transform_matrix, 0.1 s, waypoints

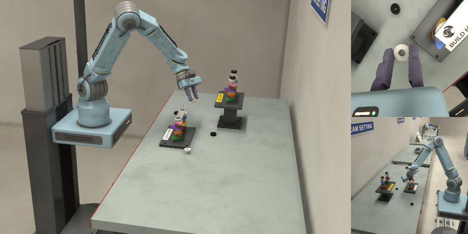R 516 26 152, 43 -37 -82, -66 -75 -1, 24. Base. Camera 790 -1773 783, -17 91 -37, 98 20 2
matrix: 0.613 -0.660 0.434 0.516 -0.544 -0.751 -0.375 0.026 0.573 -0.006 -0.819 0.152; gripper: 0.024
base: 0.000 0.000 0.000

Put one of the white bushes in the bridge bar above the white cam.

matrix: 0.604 -0.674 0.425 0.503 -0.555 -0.739 -0.382 0.004 0.572 -0.005 -0.820 0.169; gripper: 0.015
